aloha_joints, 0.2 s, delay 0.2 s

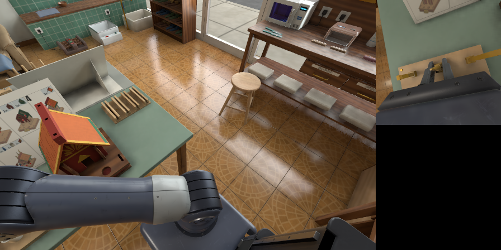R joints -56 64 53 -35 50 77, 516 497 37, 53 -1 -85, -2 -100 0, 21. Torso joints 466. Base. Camera -6 103 684, 43 -43 -79, -70 -71 0
[-0.974, 1.121, 0.919, -0.616, 0.873, 1.338, 0.19, 0.466, 0.000, 0.000, 0.000]

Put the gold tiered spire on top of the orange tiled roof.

[-0.974, 1.091, 0.915, -0.600, 0.901, 1.314, 0.00, 0.466, 0.000, 0.000, 0.000]
